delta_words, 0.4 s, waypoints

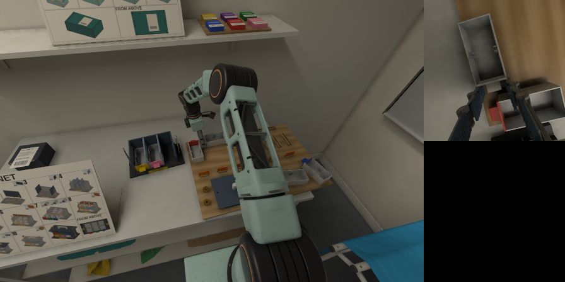R -52 701 652, 15 99 4, 27 0 -96, 44. Base. Head -12 47. Camera 739, 0 73 68, 100 0 0

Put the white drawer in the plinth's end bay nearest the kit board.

R right 0 close 44 B500500500
